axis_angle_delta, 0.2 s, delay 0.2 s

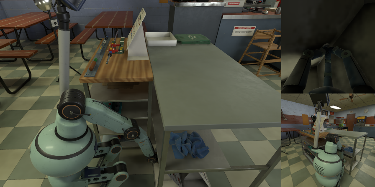R 586 -58 112, 72 -13 -68, 66 -13 74, 0, tips 0 -6 145, 6 5 147, -8 4 146. Base. Camera 118 -684 1332, 25 79 -56, 95 -31 0

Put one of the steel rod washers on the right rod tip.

position: -0.6 0.2 -0.1; rotation: 0.03 0.91 0.40 0.3; thumb: 0.0 0.2 -0.1; index: -0.5 -0.3 -0.3; middle: 0.4 -0.2 -0.2
